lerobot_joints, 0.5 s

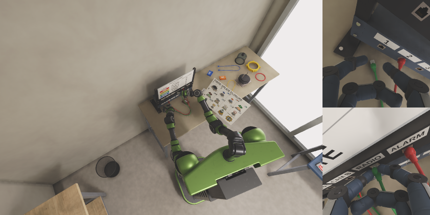R joints -5 33 73 57 -62 85, 801 -54 1017, 62 25 -74, -7 -92 -38, 0, tips 0 -12 148, 12 11 144, -12 -22 97. L joints -8 13 89 -144 36 -78, 729 115 935, 71 8 -70, 44 -83 36, 4, tips 0 20 149, 12 -23 147, -12 22 97. Torso joints 648. Base. Camera -32 371 2552, 43 -11 -89, -34 -94 -5
{"right_j1.pos": -4.6, "right_j2.pos": 33.3, "right_j3.pos": 72.9, "right_j4.pos": 57.3, "right_j5.pos": -61.9, "right_j6.pos": 85.1, "right_grip.pos": 0, "right_thumb_x.pos": 0.0, "right_thumb_y.pos": -12.0, "right_thumb_z.pos": 147.6, "right_index_x.pos": 11.5, "right_index_y.pos": 10.6, "right_index_z.pos": 144.0, "right_middle_x.pos": -11.5, "right_middle_y.pos": -21.8, "right_middle_z.pos": 97.5, "left_j1.pos": -8.0, "left_j2.pos": 12.6, "left_j3.pos": 89.3, "left_j4.pos": -143.6, "left_j5.pos": 36.5, "left_j6.pos": -78.4, "left_grip.pos": 3, "left_thumb_x.pos": 0.0, "left_thumb_y.pos": 20.1, "left_thumb_z.pos": 149.2, "left_index_x.pos": 11.5, "left_index_y.pos": -22.6, "left_index_z.pos": 146.6, "left_middle_x.pos": -11.5, "left_middle_y.pos": 21.6, "left_middle_z.pos": 97.2, "t1.pos": 648.1, "forward.pos": 0.0, "left.pos": 0.0, "turn_left.pos": 0.0}

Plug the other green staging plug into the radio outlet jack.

{"right_j1.pos": -4.6, "right_j2.pos": 34.8, "right_j3.pos": 69.8, "right_j4.pos": 58.1, "right_j5.pos": -61.2, "right_j6.pos": 83.4, "right_grip.pos": 0, "right_thumb_x.pos": 0.0, "right_thumb_y.pos": -1.5, "right_thumb_z.pos": 143.8, "right_index_x.pos": 11.5, "right_index_y.pos": -3.8, "right_index_z.pos": 137.9, "right_middle_x.pos": -11.5, "right_middle_y.pos": -22.0, "right_middle_z.pos": 96.8, "left_j1.pos": -8.0, "left_j2.pos": 12.9, "left_j3.pos": 88.7, "left_j4.pos": -143.4, "left_j5.pos": 36.4, "left_j6.pos": -78.6, "left_grip.pos": 3, "left_thumb_x.pos": 0.0, "left_thumb_y.pos": 20.5, "left_thumb_z.pos": 149.0, "left_index_x.pos": 11.5, "left_index_y.pos": -22.3, "left_index_z.pos": 146.4, "left_middle_x.pos": -11.5, "left_middle_y.pos": 21.6, "left_middle_z.pos": 97.0, "t1.pos": 648.0, "forward.pos": 0.1, "left.pos": 0.1, "turn_left.pos": 0.0}
